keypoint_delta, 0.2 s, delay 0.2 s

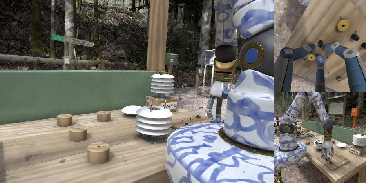R 315 212 716, 1 100 0, -69 0 73, 22, tips 0 -19 146, 17 10 147, -16 9 147. Camera 266, 1 16 99, 100 -4 0

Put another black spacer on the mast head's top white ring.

R499511495496500497504500504t500500500i499500500m500500500
